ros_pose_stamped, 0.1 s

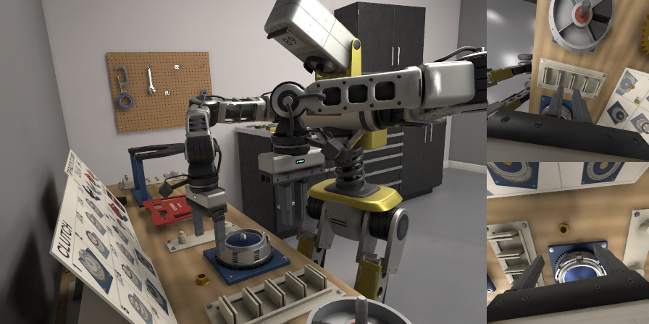R 512 -38 93, -1 0 -100, -12 -99 0, 94. L 468 181 190, 0 0 -100, 97 -25 0, 18. Base. Camera 881 531 416, -64 -74 -22, -75 66 -7
right_pose: {position: {x: 0.5121, y: -0.0382, z: 0.0926}, orientation: {x: -0.998, y: 0.060, z: 0.004, w: 0.001}}
right_gripper: {position: 0.0941}
left_pose: {position: {x: 0.4678, y: 0.1809, z: 0.1904}, orientation: {x: -0.790, y: -0.613, z: -0.001, w: 0.001}}
left_gripper: {position: 0.0180}
base: {forward: 0.0000, left: 0.0000, turn_left: 0.000}

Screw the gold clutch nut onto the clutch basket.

right_pose: {position: {x: 0.5391, y: -0.0380, z: 0.0796}, orientation: {x: -0.999, y: 0.043, z: -0.001, w: 0.001}}
left_pose: {position: {x: 0.4678, y: 0.1805, z: 0.1906}, orientation: {x: -0.790, y: -0.613, z: 0.000, w: 0.001}}
base: {forward: 0.0000, left: -0.0001, turn_left: 0.000}
